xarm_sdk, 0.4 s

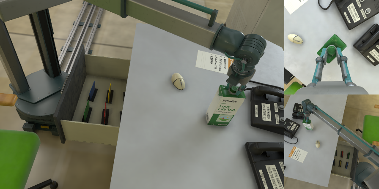R 1030 343 589, -1 33 -95, 100 3 0, 27. Base. Camera 1191 -357 1211, -43 50 -76, 68 73 10
arm.set_servo_cartesian([1029.8, 343.0, 589.1, 179.9, -19.1, 91.8])
arm.set_gripper_position(237)
base.move(0.0, 0.0, 0.0)

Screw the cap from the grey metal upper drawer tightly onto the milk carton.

arm.set_servo_cartesian([1030.3, 343.8, 588.2, 179.9, -19.0, 91.8])
arm.set_gripper_position(355)
base.move(-0.1, 0.2, 0.0)
